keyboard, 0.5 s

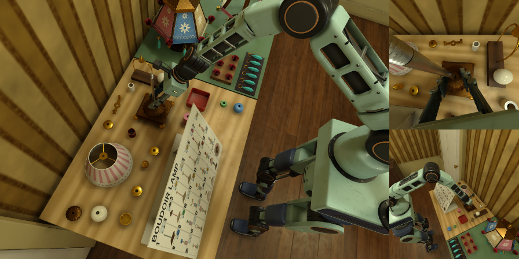R -66 840 511, -50 87 -2, -2 1 100, 37. Base. Camera 929, 10 90 42, 99 -11 0

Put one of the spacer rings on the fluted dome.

> d43 r79 s29 e6 l8 z6
